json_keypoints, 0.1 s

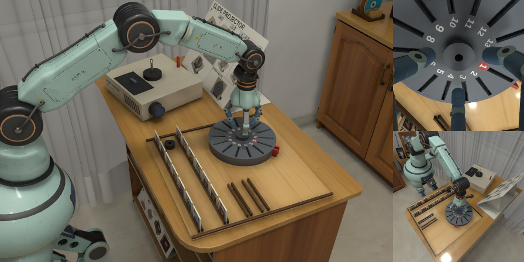R 610 -52 83, 0 -1 -100, 60 -80 0, 60, tips 0 -37 147, 33 19 146, -33 19 146. Base. Camera 9 -994 918, 33 72 -61, 91 -42 0
{"arm": {"points": [610.3, -51.2, 203.5, 586.0, -20.4, 83.3, 633.6, -84.3, 83.7], "thumb": [0.0, -37.2, 146.7], "index": [32.9, 19.3, 146.5], "middle": [-33.2, 18.9, 146.3]}, "base": [0.0, 0.0, 0.000]}

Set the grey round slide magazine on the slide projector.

{"arm": {"points": [610.9, -51.2, 183.5, 591.3, -26.7, 63.2, 630.2, -78.7, 63.8], "thumb": [0.0, -31.8, 145.2], "index": [26.9, 15.3, 145.0], "middle": [-27.2, 15.4, 144.8]}}
